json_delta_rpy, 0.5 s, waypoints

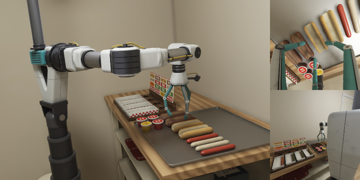R 360 -539 81, 1 3 -100, -100 -1 -1, 83, tips 0 -48 199, 41 24 199, -41 24 200. Base. Camera -625 -1296 504, 67 71 -23, 71 -70 -10

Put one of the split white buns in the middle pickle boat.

{"arm": {"position": {"x": -26.7, "y": -88.9, "z": -18.8}, "rotation": {"roll": -0.3, "pitch": 0.0, "yaw": 0.0}, "grip": 0.48, "thumb": {"thumb_x": 0.0, "thumb_y": -0.2, "thumb_z": 0.0}, "index": {"index_x": 0.4, "index_y": 0.1, "index_z": 0.0}, "middle": {"middle_x": -0.3, "middle_y": 0.2, "middle_z": 0.0}}}
